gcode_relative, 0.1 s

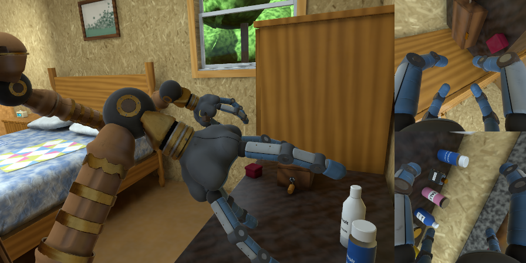R 660 -491 238, 77 -33 -54, 22 -67 71, 195, tips 0 -110 179, 109 0 179, 0 109 179, -109 0 179. L 850 91 208, 84 -17 -51, -52 -48 -70, 76, tips 0 48 179, 48 0 179, 0 -48 179, -48 0 179. Camera 425 -836 473, 26 93 -27, 96 -29 -7

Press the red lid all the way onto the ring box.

M2
